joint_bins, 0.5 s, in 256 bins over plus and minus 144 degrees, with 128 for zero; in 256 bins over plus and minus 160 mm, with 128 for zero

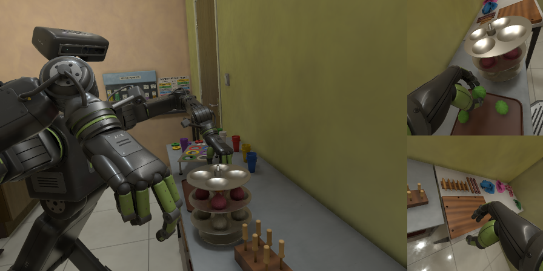R joints 113 78 -84 121 76 -94 59, 421 -363 272, 0 1 -100, 94 -34 0, 43, tips 15 17 125, 24 76 125, 6 76 125, -10 40 66, -22 39 59. L joints 104 64 -107 126 78 -45 42, 418 152 122, -10 -18 -98, -87 49 -1, 29, tips 15 -23 125, 24 -67 125, 6 -67 125, -10 -41 63, -21 -39 57. Torso joints 409. Base. Camera 582 -655 479, -24 94 -25, 97 23 -7

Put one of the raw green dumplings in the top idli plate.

128 128 128 128 128 128 128 116 128 128 128 128 128 128 128 128 128 128 128 128 128 128 128 138 124 134 123 142 119 126 36 127 128 128 128 128 128 128 128 128 128 128 128 128 128 128 128 128 128 128
